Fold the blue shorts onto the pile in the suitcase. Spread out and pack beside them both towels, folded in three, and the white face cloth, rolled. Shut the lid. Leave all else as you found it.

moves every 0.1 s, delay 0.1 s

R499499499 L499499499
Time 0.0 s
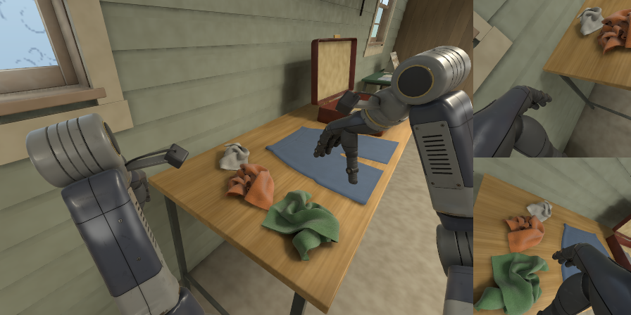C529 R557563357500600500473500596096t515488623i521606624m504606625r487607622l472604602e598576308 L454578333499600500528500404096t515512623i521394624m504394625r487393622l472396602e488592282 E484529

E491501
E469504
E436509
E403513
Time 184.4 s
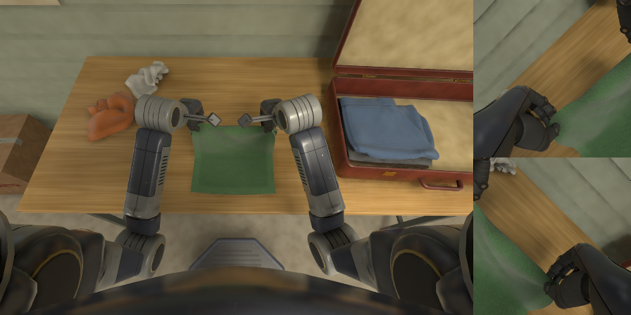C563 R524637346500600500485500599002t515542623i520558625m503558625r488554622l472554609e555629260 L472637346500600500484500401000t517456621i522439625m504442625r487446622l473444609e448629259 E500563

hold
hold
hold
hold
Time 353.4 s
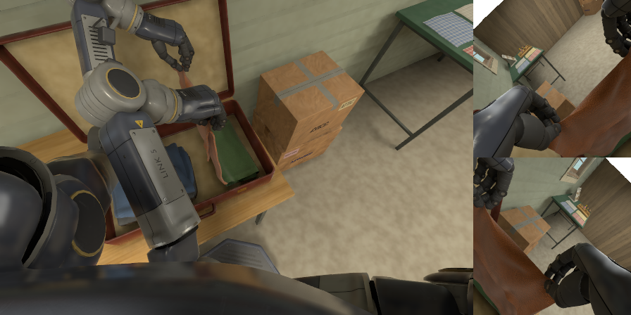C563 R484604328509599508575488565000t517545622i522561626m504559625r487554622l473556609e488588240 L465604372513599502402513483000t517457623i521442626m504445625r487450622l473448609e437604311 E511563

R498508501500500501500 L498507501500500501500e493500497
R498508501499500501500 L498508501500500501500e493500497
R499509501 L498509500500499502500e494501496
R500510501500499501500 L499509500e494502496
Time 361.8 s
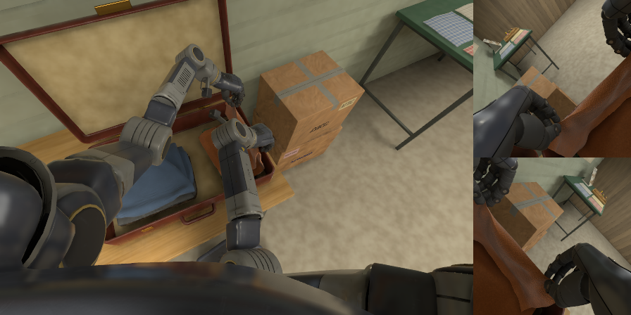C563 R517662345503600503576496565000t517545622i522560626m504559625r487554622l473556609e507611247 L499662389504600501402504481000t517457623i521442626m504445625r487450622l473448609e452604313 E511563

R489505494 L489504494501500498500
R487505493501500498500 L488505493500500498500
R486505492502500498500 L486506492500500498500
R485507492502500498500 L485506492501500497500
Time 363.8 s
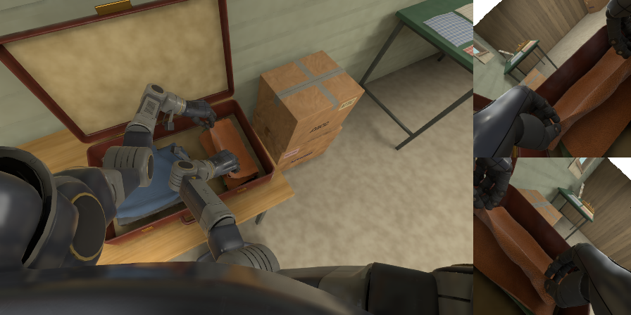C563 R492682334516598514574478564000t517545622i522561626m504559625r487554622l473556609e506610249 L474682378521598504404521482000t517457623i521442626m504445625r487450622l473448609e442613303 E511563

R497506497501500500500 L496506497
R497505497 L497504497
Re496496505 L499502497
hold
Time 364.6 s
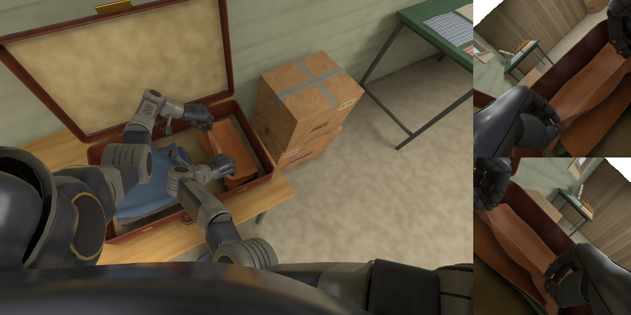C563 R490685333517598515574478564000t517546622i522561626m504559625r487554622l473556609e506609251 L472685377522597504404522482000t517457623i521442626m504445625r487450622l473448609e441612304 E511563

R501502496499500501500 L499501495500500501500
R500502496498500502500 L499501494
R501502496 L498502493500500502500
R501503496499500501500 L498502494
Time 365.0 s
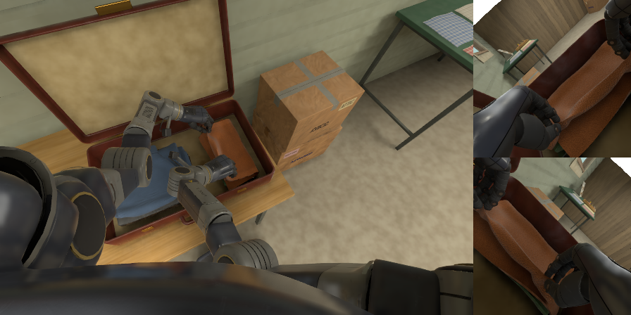C563 R490686332515598513574480564000t517545622i522561626m504559625r487554622l473556609e506609250 L471686376521598504404521481000t517457623i521442626m504445625r487450622l473448609e441614302 E511563

R500502496499500502500 L499501495500500501500
R500501496 L500501495500500501500
L500500497
hold
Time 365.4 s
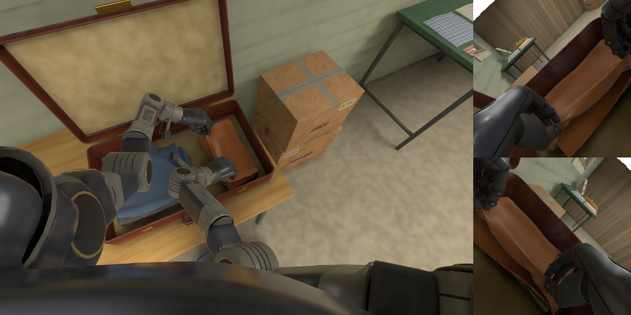C563 R490687331513598512575482564000t517545622i522561626m504559625r487554622l473556609e506609249 L470687374519598504404519482000t517457623i521442626m504445625r487450622l473448609e441615300 E511563

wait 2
R501499499499500500500t501516492i498484494m501493497 L501499498500500501500t501479490i499517493l500499500
R501499499499500501500t501514494i498485495m500494498 Lt500490496i500510497m501502499r500496500l499496500
Rt500509496i498488496m500495498r500501500l500501500 L501499498500500501500t498503501i500502499m501498500r500493500l500495500
R500499498t499497500i499495498m500499499r500505500l499505500 L500498498500500502500t498509501i500498499m500495500r500490500l500494500
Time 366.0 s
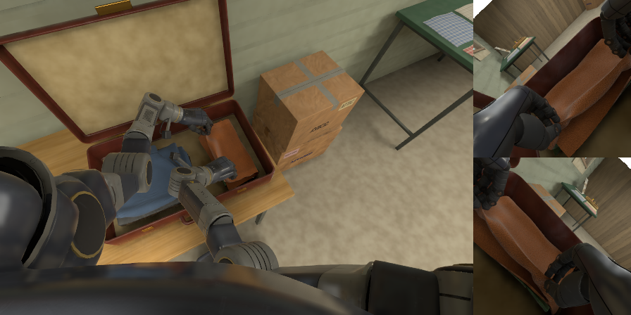C563 R490687331513599511575483564000t516545622i522561626m504559625r487554622l473556609e506609249 L470687374518598504403518481000t517458623i521442626m504445625r487448622l473446609e441615300 E511563

Rt499489502i499499499m501501500r500507500l500507500 L500498498499500502500t497510501i499497499m500494500l499492500
R500499498499500501500t499487502i500501499m501503500r500507500l500507500 L500498498499500502500t498509501m500495501l500494500
R500498499499500502500t499487502i500504500m500505500r500505500l500505500 L500498499500500502500i500496500m500496500r500496500l500494500
R499498499498500502500t500493501i500505500m500505500r500505500l500504500 L499499498500500503500t500504500i500496500m500496500r500495500l500494500
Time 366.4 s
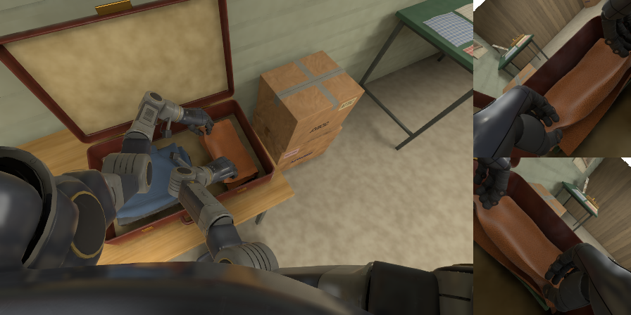C563 R490687331512599510575485564012t515534624i521560625m504561625r487561622l473563609e506609249 L470687374515599503403515481014t515468624i521439625m504439625r487439622l472438609e441616299 E511563

R499498498498500502500l500504500 L499498498500500503500
R498498498498500503500t500497500i500504500m500504500r500505500l500505500 L498498497499500503500t500503500i500496500m500497500r500496500l500496500
R498498497498500503500 L498497497499500503500t500503500i500497500m500497500r500497500l500497500
R497497497498500502500t500497500i500503500m500503500r500503500l500503500 L497497497500500503500t500504500i500496500m500497500r500497500l500497500
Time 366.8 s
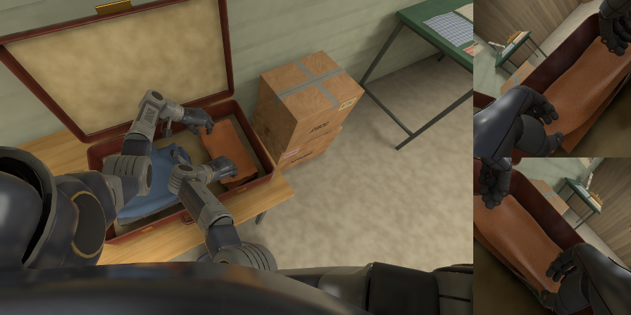C563 R489687331509599507575489565022t515528624i521565625m504565625r487566622l472568609e505609248 L469687373511599502402512481021t515471624i521435625m504435625r487434622l472432609e441616298 E511563

R496496497498500502500 L496496497500500503500r500498500
R496495497498500502500t500498500i500502500m500502500r500502500l500502500 L496495496499500503500i500498500m500498500r500498500l500498500
R496493497498500503500 L495493496499500504500t500501500
R496491496498500503500t500498500 L495490496499500504500t500501500i500499500m500498500r500498500
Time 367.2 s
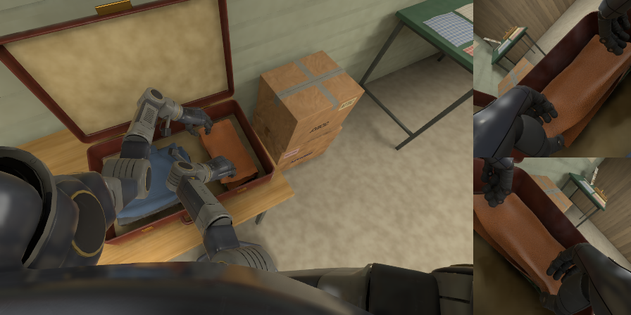C563 R487685330505600504576493565028t515526624i521568625m504568625r487569622l472571609e504608247 L467685372507600501402507481028t515475624i521431625m504432625r487431622l473429609e440617297 E511563

R495489496i500501500 L496488497m500499500r500499500
R496487497499500501500m500501500 L498486497500500502500t500501500l500499500
R497484498499500501500 L498484497
R498482498499500501500i500501500r500501500l500501500 L499482498500500501500t501501500i500499500m500499500r500499500
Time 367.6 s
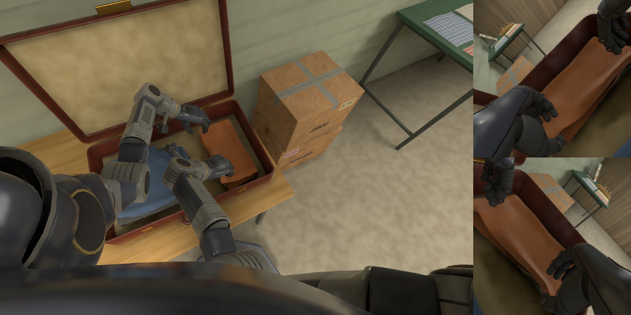C563 R484681329502600502576497565031t515524624i521569625m504570625r487570622l472572609e502607245 L464680372502600501402503481030t514475624i521430625m504430625r487430622l473428609e439618295 E511563

R499481498499500501500 L498481498499500502500
R500481498499499501500t500499500i500501500m500501500r500502500l500502500 L498481497t500502500i500499500m500499500r500499500l500499500
R501481498500495501500 L496481497500496500500
R501482497501492500500t500498500i500502500m500502500 L495482496501492499500t500502500i500499500m500499500r500499500l500498500
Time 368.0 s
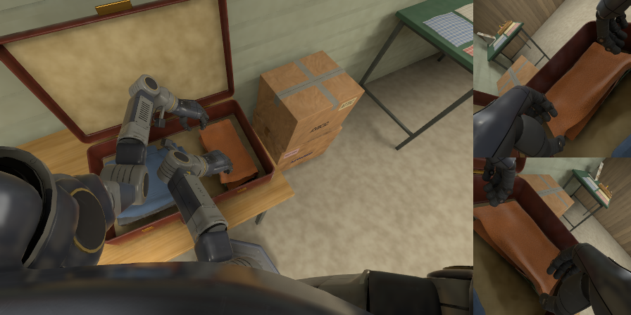C563 R483673328501600500575499566032t515524624i521570625m504570625r487571622l472573609e500605242 L463673371500600500402500481032t515477624i521430625m504429625r487429622l473427609e439619294 E511563

R502482496501490499500 L494482494501490499500i500499500m500499500
R503482495501490499500t500498500r500501500l500502500 L492481493501490499500i500498500m500498500r500498500l500498500
R505482494502490499500 L491481492500490499500t500501500
R505482493502490499500t501498500i500501500m500501500r500502500 L490482492500490499500t500502500i500498500m500498500r500498500
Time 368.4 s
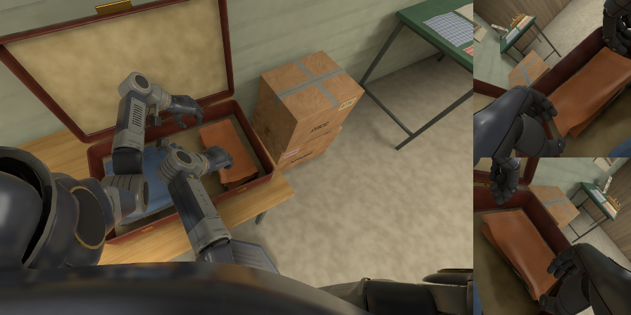C563 R484665327501600501566498575035t514522624i521572625m504572625r487572622l472574609e501606235 L460665369502600502405502468035t515478624i521428625m504428625r487428622l473425609e439622288 E511563

R506481492501490500500 L488482491501490499500l500499500
R506482492501491500500 L488483490501491499500
R505489494501495499500e510509495 L493489493500495499500
Re511511504
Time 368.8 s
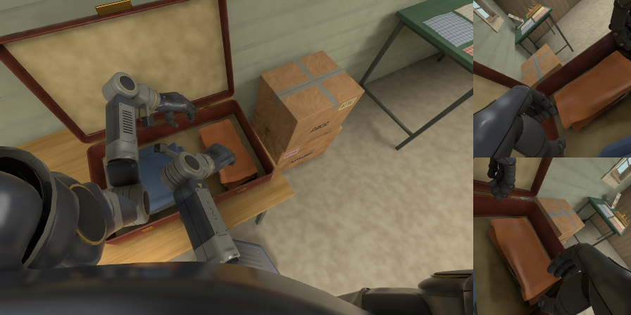C563 R486657325501600504554496584038t515520624i521573625m504573625r487574622l472576609e504609227 L455657366503600503411504454039t515480624i521426625m504426625r487426622l473424609e439624282 E511563

R501500500500500500500t500499500i500501500m500501500r501501500l500501500e510510507 L501499500t500501500i500499500m500499500r500499500l500499500
R502495497500497500500e507506500 L497494497500497500500
R506487492501493500500i500501500m500501500r500501500l500501500e507504490 L490487492500493499500t500501500i500499500m500499500l500499500
R508481488501491500500t500499500i500501500m500501500l500501500 L484481487501491499500
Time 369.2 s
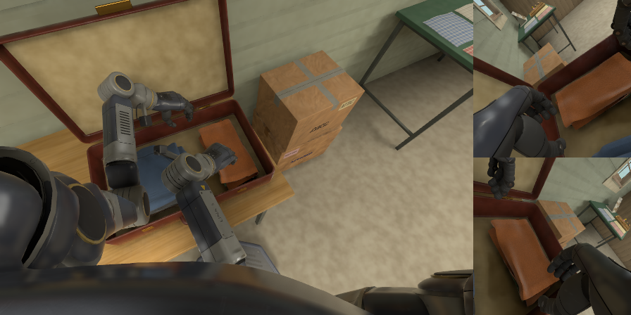C563 R486656324502600504551495586039t515520624i521574625m504574625r488575622l472576609e508613228 L454655365504600503413505451040t515480624i521426625m504425625r487425622l473423609e439624281 E511563

R510480487501490499500t500499500m500501500r500501500l500501500e515509489 L483480485501490499500t500501500i500499500m500499500r500499500l500499500
R511480487502490499500t500498500i500502500m500502500r500501500l500502500e522514494 L482480485501490499500t500502500i500499500m500499500l500498500
R512480488502490499500i500501500m500501500e523514495 L481481486500490499500
R513480488501490499500t500498500i500502500m500502500r500502500l500502500e520511495 L480481486500490499500i500499500m500499500r500498500
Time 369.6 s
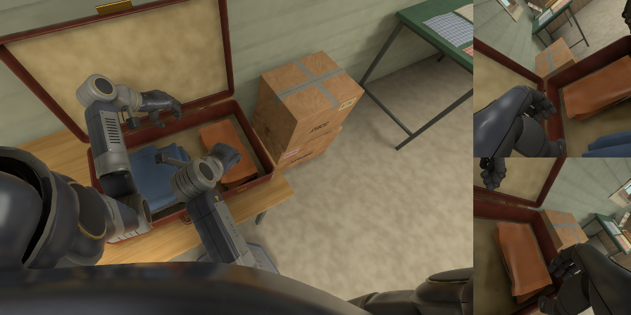C563 R490647319502600507538493592042t515519624i521575625m504575625r488576622l472578609e516617223 L446647360505600505421507439042t515482624i521425625m504424625r487424622l473422609e440626277 E511563

R513480487501490499500m500501500 L479480485500491499500i500499500m500499500
R510485489500493500500 L484485488500493499500
R505494494500497500500 L494493493
R502499498
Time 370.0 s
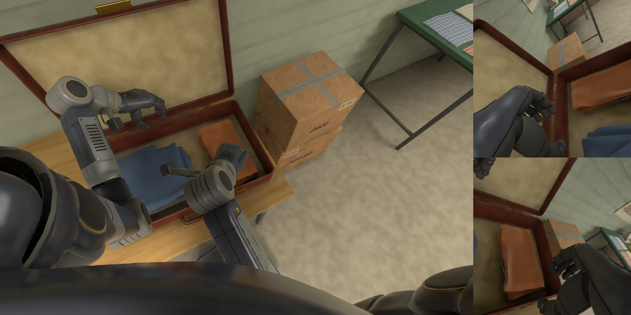C563 R495639314502600509524491597045t515517624i521577625m504577625r488578622l472579609e524621221 L437639355506600506431509428044t515483624i521424625m504423625r487423622l473421609e440627274 E511563

hold
hold
L501499499
hold
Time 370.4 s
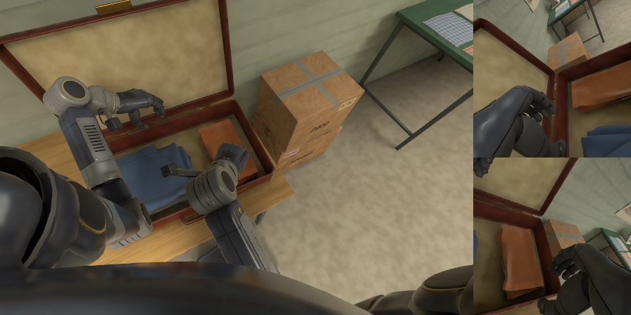C563 R495639314502600509524491597045t515517624i521577625m504577625r488578622l472579609e524621220 L437639355506600506431509428044t515483624i521424625m504423625r487422622l473421609e440627274 E511563

B499503501
B498507503
B497511505
B495515507
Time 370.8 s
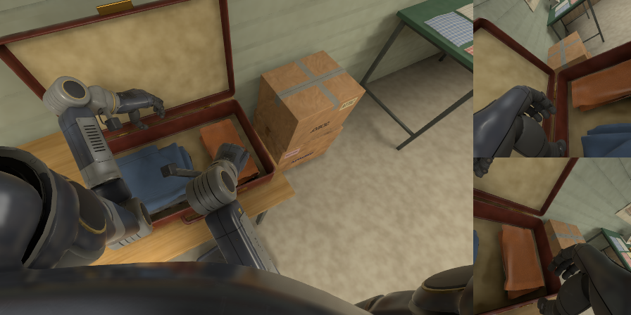C563 R495639314502600509524491597045t515517624i521577625m504577625r488578622l472579609e522621220 L437639355506600506431508428044t515483624i521424625m504423625r487422622l473421609e438627274 E511563

B493520509
B492524511
B491528512
B490531514
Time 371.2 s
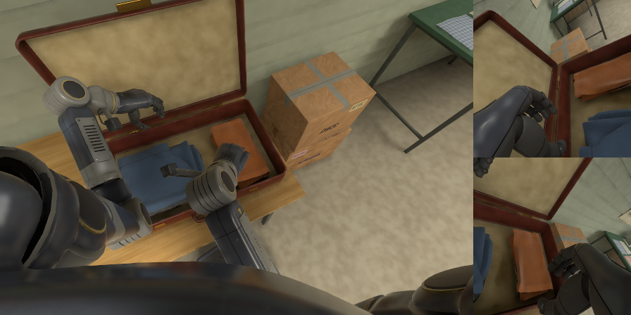C563 R495639314502600509524491597045t515517624i521577625m504577625r488578622l472579609e523621220 L437639354506600506431509428044t515483624i521424625m504423625r487422622l473421609e439627274 E511563

B489535516
B487539518
B486543519
B485546520
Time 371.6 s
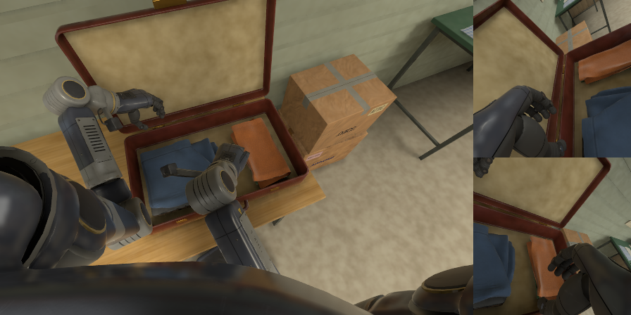C563 R495639314502600509524491597045t515517624i521577625m504577625r488578622l472579609e523621220 L437639354506600506431508428044t515483624i521424625m504423625r487422622l473421609e439627274 E511563

B484548522
B483551523
B482554524
B481556525
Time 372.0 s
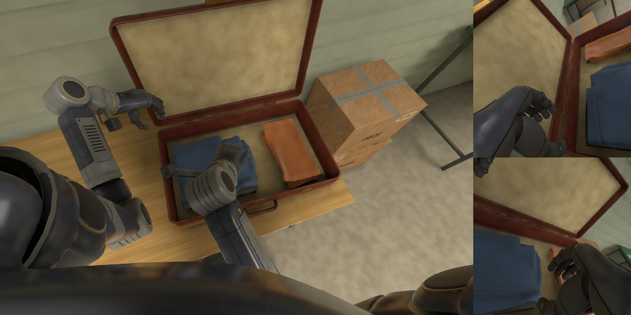C563 R495639314502600509524491597045t515517624i521577625m504577625r488578622l472579609e523621220 L437639354506600506431509428044t515483624i521424625m504423625r487422622l473421609e440627274 E511563

B480558526
B479560527
B479561528
B479562528
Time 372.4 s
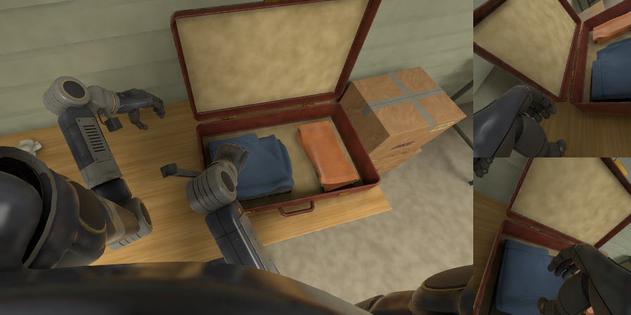C563 R495639314502600509524491597045t515517624i521577625m504577625r488578622l472579609e523621220 L437639354506600506431509428044t515483624i521424625m504423625r487422622l473421609e439627274 E511563

B479563528
B478564529
B478564529
B478564529
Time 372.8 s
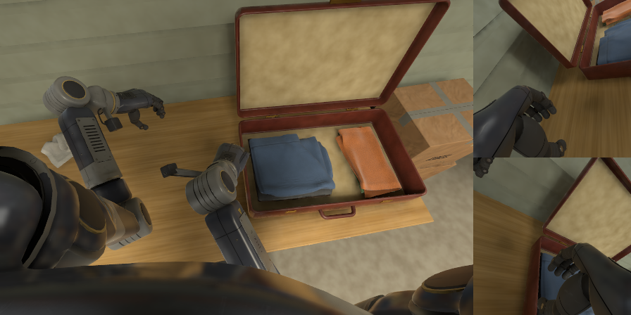C563 R495639314502600509524491597045t515517624i521577625m504577625r488578622l472579609e520621220 L437639354506600506431509428044t515483624i521424625m504423625r487422622l473421609e435627273 E511563

B478564529
B478563529
B479562528
B480561528
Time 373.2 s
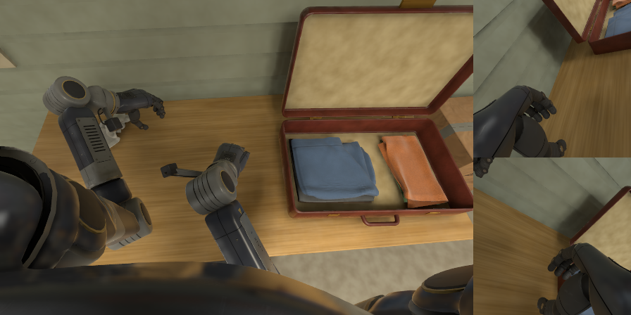C563 R495639314502600509524491597045t515517624i521577625m504577625r488578622l472579609e524621220 L437639354506600506431509428044t515483624i521424625m504423625r487422622l473421609e440627274 E511563

B480560527
B480558526
B481556525
B482554524
